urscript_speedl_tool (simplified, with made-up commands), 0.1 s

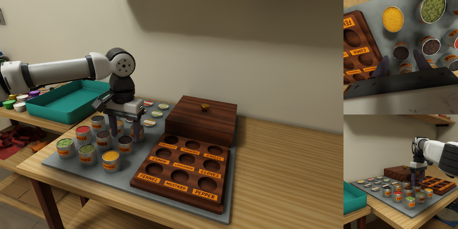R -126 362 523, 0 100 0, -95 0 31, 66. Base. Camera 1302, 2 48 88, 100 -5 0

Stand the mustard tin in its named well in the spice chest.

speedl(in_tool([0.001, 0.005, 0.086, 0.00, 0.00, 0.00]), a=5)
rq_move(102)
set_base([0.000, 0.000, 0.00])
